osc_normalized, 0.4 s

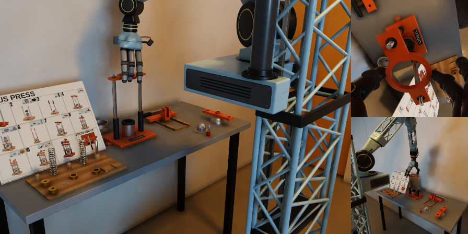R 655 68 293, 1 10 -99, -90 44 3, 82, tips 0 -55 176, 30 95 176, 0 50 178, -30 94 176. Base. Camera -520 963 629, 66 -67 -34, -71 -71 1

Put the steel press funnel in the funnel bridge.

[0.005, 0.004, -0.335, -0.116, 0.052, -0.003, 0.12, 0.000, 0.000, 0.000, 0.000, 0.000, 0.000, 0.000, 0.000, 0.000, 0.000, 0.000, 0.000, 0.000, 0.000, 0.000]
